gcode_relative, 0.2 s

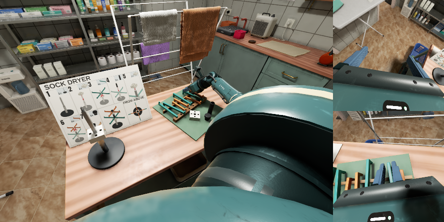R 527 -643 58, 76 5 -65, 7 -100 1, 19. L 375 444 327, 76 14 -63, 18 -98 0, 110. Base. Head -43 44. Camera 89 -57 553, 53 -50 -69, -69 -73 0

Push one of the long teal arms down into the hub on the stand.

T1 G91 G1 X5.1 Y0.5 Z-8.1
